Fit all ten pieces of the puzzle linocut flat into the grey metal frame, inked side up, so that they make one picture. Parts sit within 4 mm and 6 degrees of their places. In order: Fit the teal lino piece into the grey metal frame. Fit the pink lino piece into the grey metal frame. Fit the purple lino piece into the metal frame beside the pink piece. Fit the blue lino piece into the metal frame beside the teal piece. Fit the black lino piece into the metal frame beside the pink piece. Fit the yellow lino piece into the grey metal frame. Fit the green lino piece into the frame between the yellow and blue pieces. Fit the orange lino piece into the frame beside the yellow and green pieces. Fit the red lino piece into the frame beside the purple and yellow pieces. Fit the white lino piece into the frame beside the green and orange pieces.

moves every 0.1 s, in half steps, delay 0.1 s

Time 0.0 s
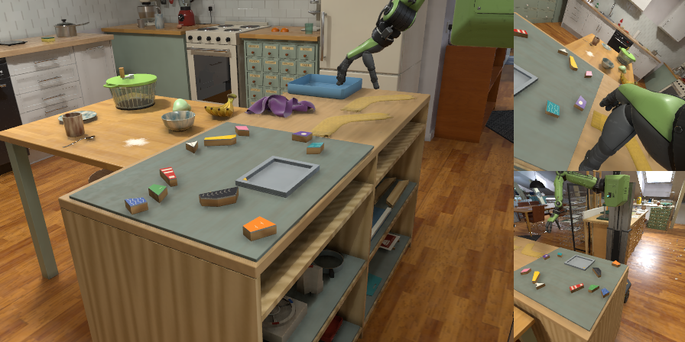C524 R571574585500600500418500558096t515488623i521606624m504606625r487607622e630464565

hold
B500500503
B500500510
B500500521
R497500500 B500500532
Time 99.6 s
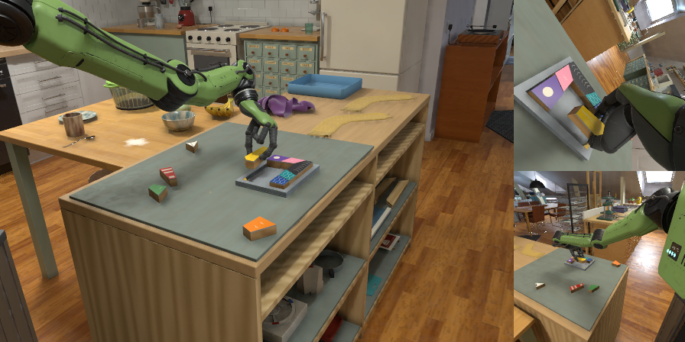C524 R494606526475591466585504448026t515525624i524565625m505568625r490543556e449551491

R502524498502496500500
R500526498502496500500
R498524498
R498520500
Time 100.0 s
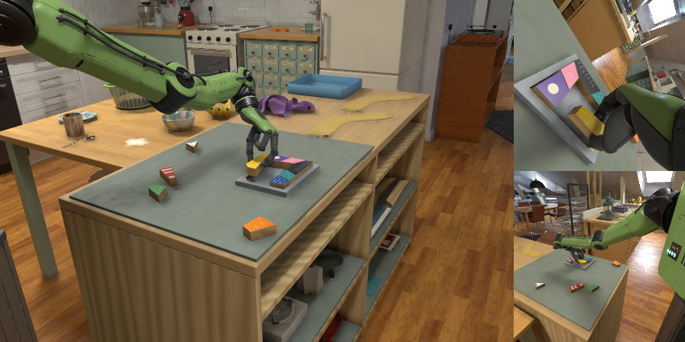C524 R494612526476591466587504451026t515525624i524565625m505568625r490543556e448552490

R500520500502500500500
R500520500502500500500
R500518500502500500500
R498514500
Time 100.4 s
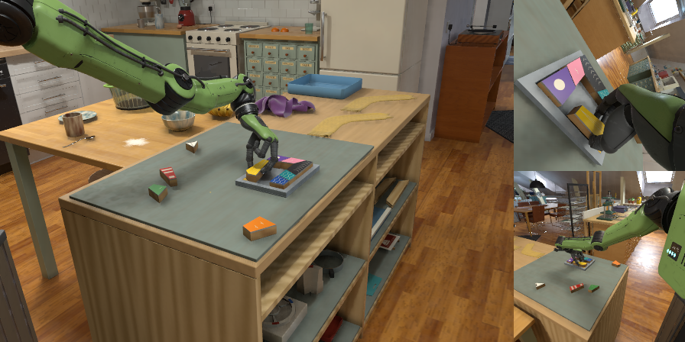C524 R494616526476592468587505451026t515525624i524565625m505567625r490543556e447553491

hold
R498506498
hold
hold
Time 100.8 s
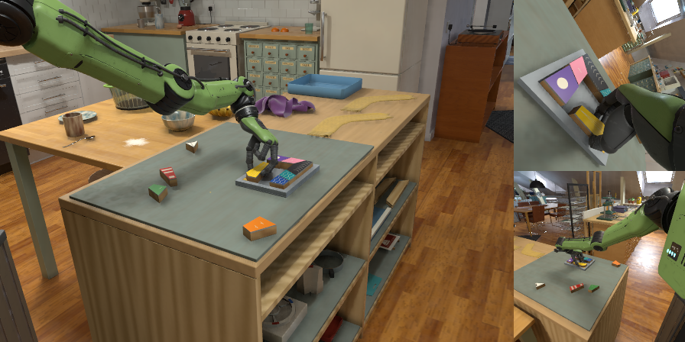C524 R494617526476592468587506451026t515525624i524565625m505568625r490543556e447553491

Rt500511498i499496499m500494498
Rt500504499i500499499m500498499
Rt500499500i500501500m500501500
Rt500498500i500502500m500502500
Rt500497500i500503500m500503500
Rt500496500i500504500m500504500
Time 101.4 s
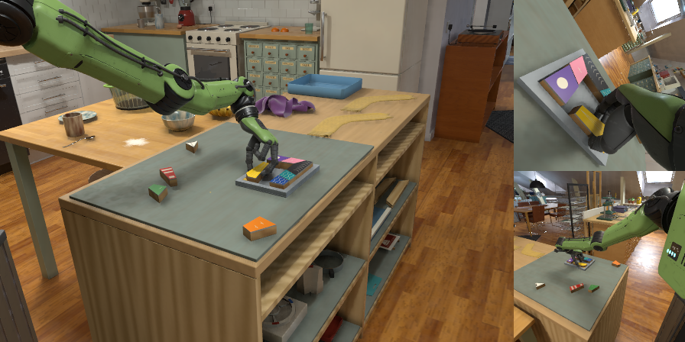C524 R494617526476592468587506451030t515523624i524567625m506570625r490543556e447553491

Rt500494500i500508500m500506500r500498504
Rr500497506
Rr500498508
Rt500499500
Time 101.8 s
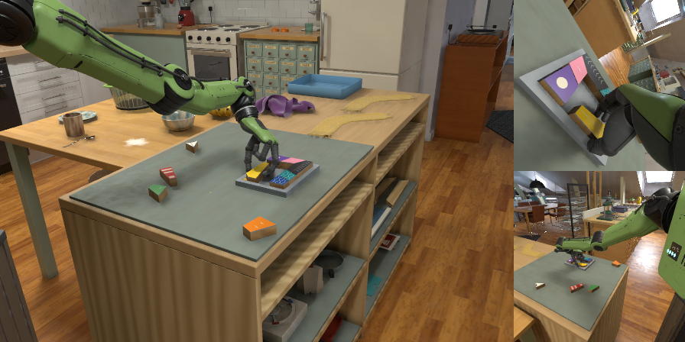C524 R494617526476592468587506451043t515517624i524575625m506576625r490540561e447553491

Rm501501500r500500504
hold
hold
hold
R500490500
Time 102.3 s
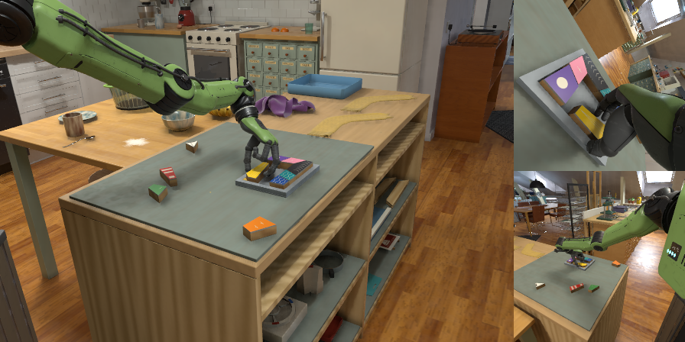C524 R494617526476592468587506451044t515517624i524576625m507577625r490540566e447553491

R500482500498500500500
R500478500
R502476502t500496500i499505500m500504500
R517472511504500498500
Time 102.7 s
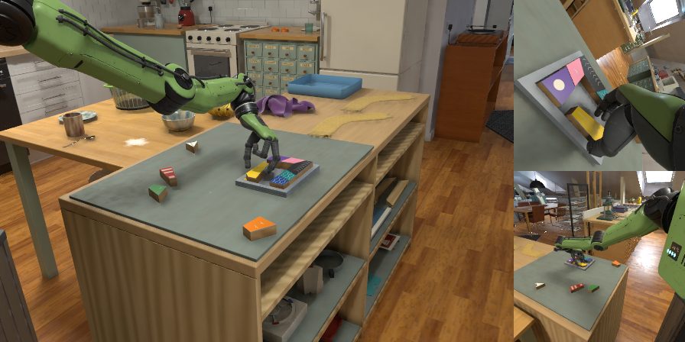C524 R494614526476591467587505451044t515517624i524576625m507577625r490540566e448552491

R535470524512498499500
R556478540524496498500
R573488549534494496500
R581496551540492495500
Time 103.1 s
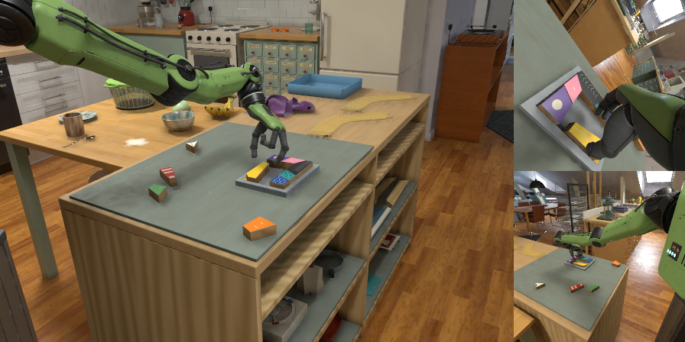C524 R504609533478595478588510453052t515513624i523580625m507581625r490540566e450543495

R577498549543490493500
R567496542541490489500
R556494536539492488500
R538496526529494490500
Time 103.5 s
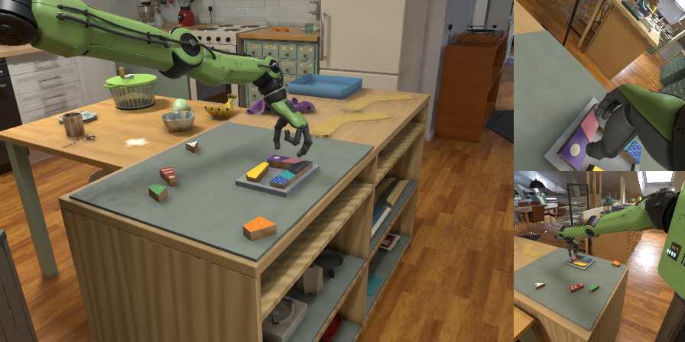C524 R519608543484599506592517464052t515513624i523581625m507581625r490540566e453530500

R523498515518496493500
R512498507
R504498502504500498500
R502500502
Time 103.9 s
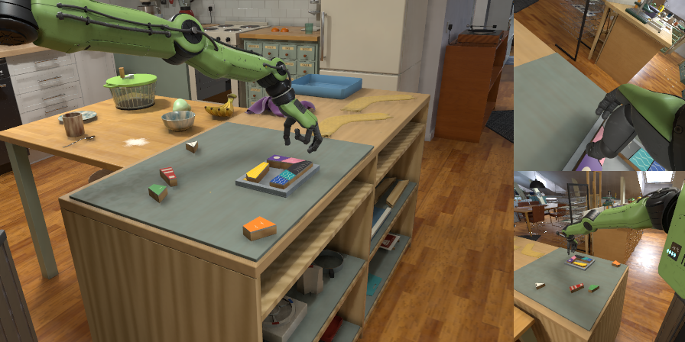C524 R524607546487598517593518468052t515513624i523581625m507581625r490540566e454527501

hold
hold
hold
R498508500500500498500
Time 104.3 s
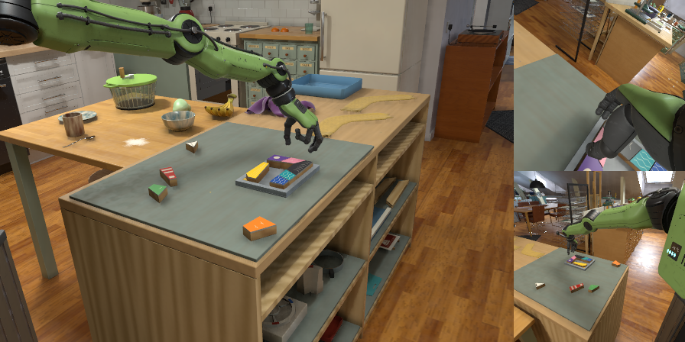C524 R524607546488598518593518468052t515513624i523581625m507581625r490540566e454527501

R498516500500500496500
R498526500502500494500
R498530498504498494500
R498528498502498494500
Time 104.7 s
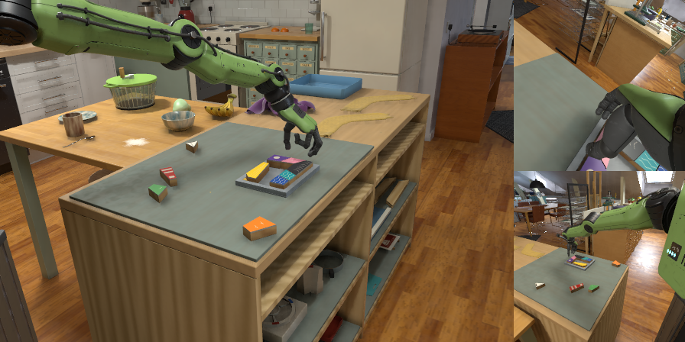C524 R524613546491598519594515469052t515513624i523581625m507581625r490540566e453531500

R498520498
R496510498
R496502496
R496500496498502502500
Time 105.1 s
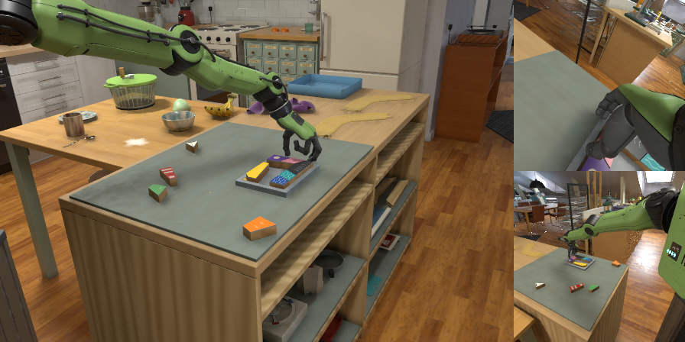C524 R523615546493598519594513469052t515513624i523581625m507581625r490540566e452533500

R496500494
R498498498498500502500
R500498500
R502494502
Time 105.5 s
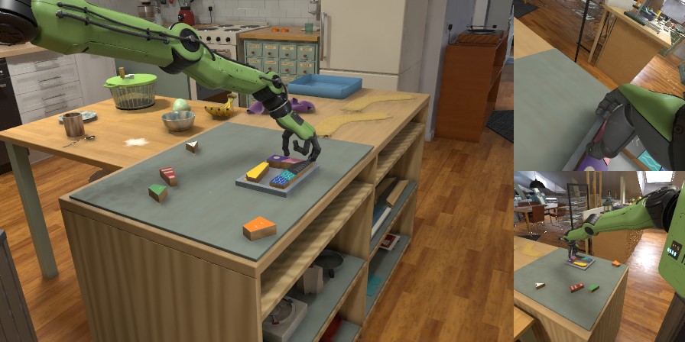C524 R523615545491598518594514468052t515513624i523581625m507581625r490540566e452532500

R504484504500500502500
R504474506
R504468506500500504500
R504470504500502504500
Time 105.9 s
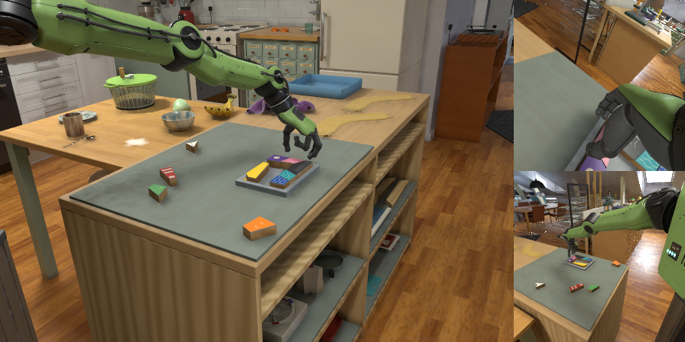C524 R524610546490598518594516468052t515513624i523581625m507581625r490540566e453530500

R502478500500502504500
hold
hold
R498500500
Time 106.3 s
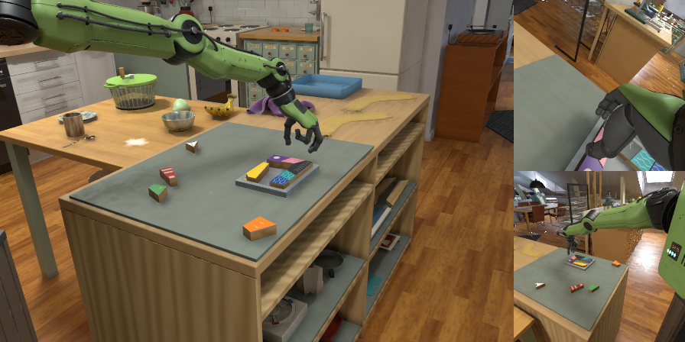C524 R524608546488598518593517467052t515513624i523581625m507581625r490540566e454528501

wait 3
R500498500
hold
hold
R498498500
hold
hold
R504500506498494496500t500501500i500499500m500499500
R509500513499486490500
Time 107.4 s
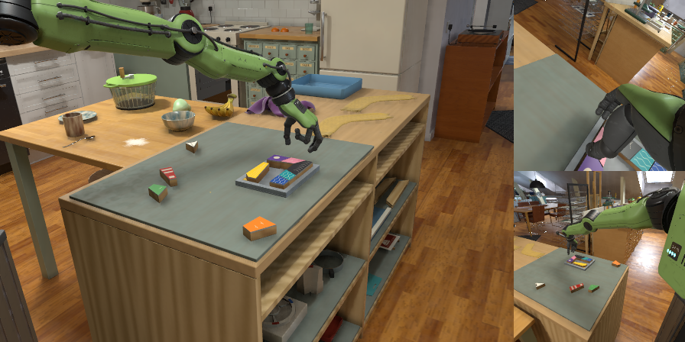C524 R524607547488598518593517468052t515513624i523581625m507581625r490540566e454528500

R511500523497476484500
R510500533495466478500
R502502538494458472500
R494504540494452470500
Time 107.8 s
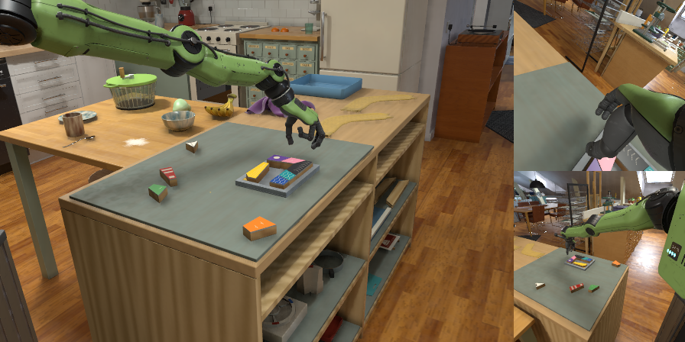C524 R527607552499599513599503488051t515514624i523580625m507580625r490540566e453539496

R486504535496450470500
R482502529498450470500
R481498523498450470500
R479494519500450472500
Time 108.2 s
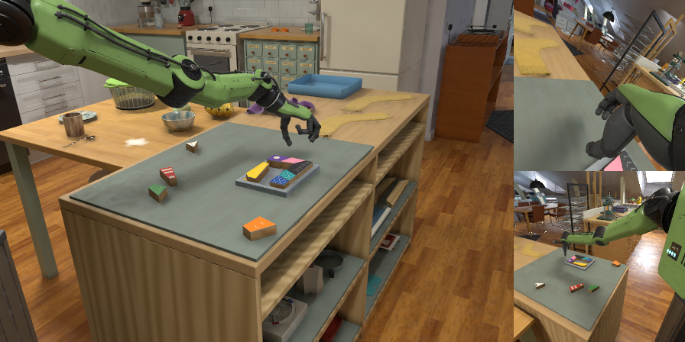C524 R524608559517598512595480525051t515514624i523580625m507580625r490540566e454551483

R469494516500450472500
R457496513500448474500
R453496507498446474500
R452496501498446476500
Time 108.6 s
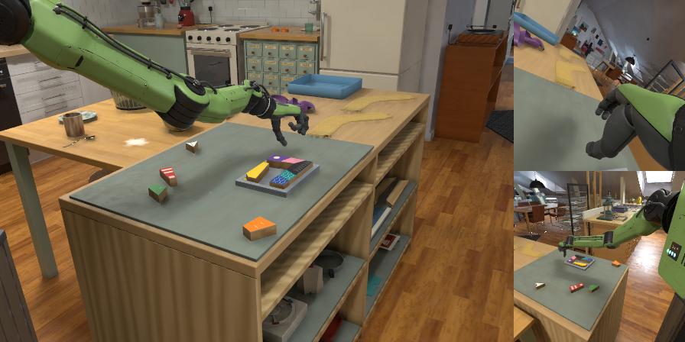C524 R517606562531593520572463559051t515514624i523580625m507580625r490540566e458556469

R450496497497446478500
R446496493497448478500
R445500489497452482500
R447502487497456486500
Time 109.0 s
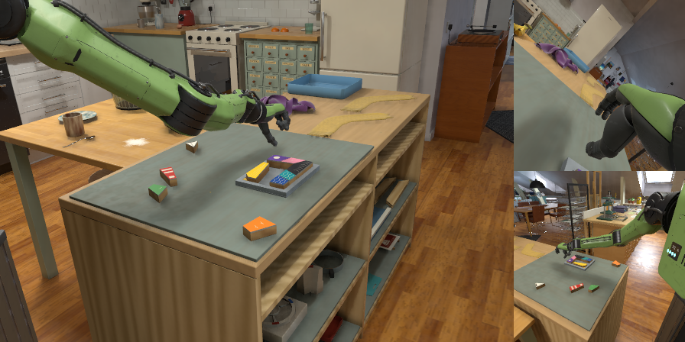C524 R507605562537587532536455582051t515514624i523580625m507580625r490540566e464553457

R457502487497468490500
R471502490498480494500
R486500495500490498500
R496500498500496500500
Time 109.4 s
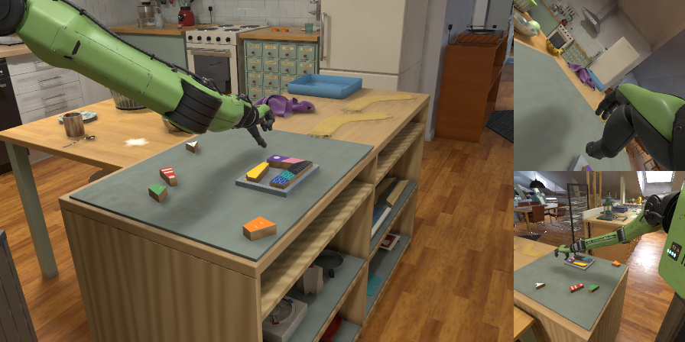C524 R499605560536585538515455588051t515514624i523580625m507580625r490540566e466551452

hold
hold
hold
B500500499
B500500490
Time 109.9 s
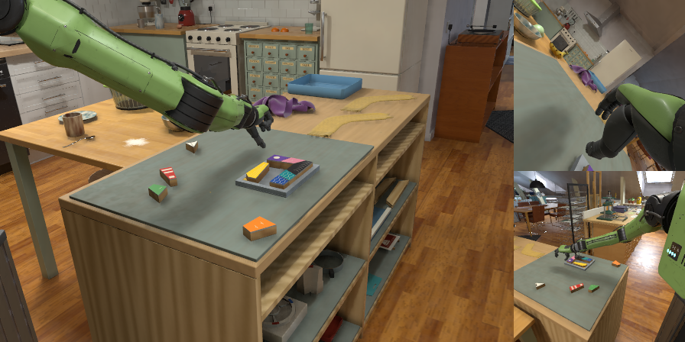C524 R499605560535585538514455588051t515514624i523580625m507580625r490540566e466551452

B500500473
R502500496 B500500455
B500500444
B500500441
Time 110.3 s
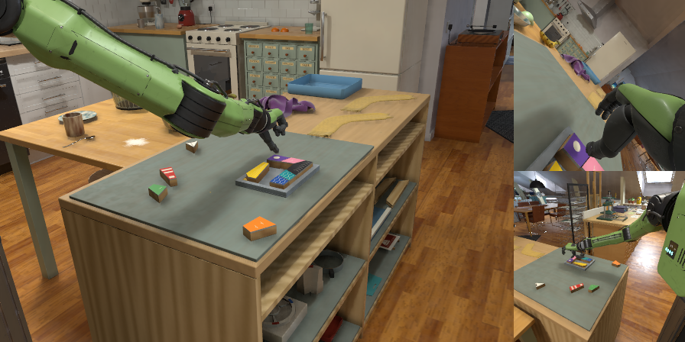C524 R514605542539586534524455586051t515514624i523580625m507580625r490540566e469550438

B500500447
B500500461
B500500479
hold
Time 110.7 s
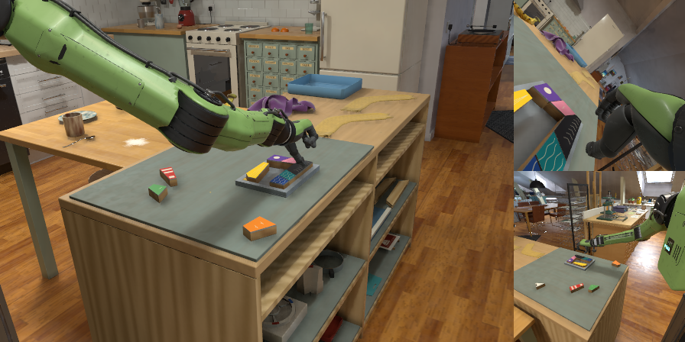C524 R528605521543586529535455582051t515514624i523580625m507580625r490540566e470550424

R497500505
hold
hold
hold
